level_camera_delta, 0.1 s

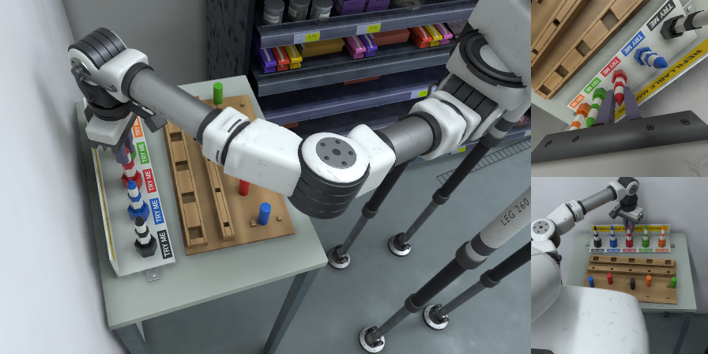R -192 659 488, 0 100 -1, -20 -1 -98, 16. Base. Camera 776, 9 82 56, 99 -11 0

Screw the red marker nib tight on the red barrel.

R499501501500447500514
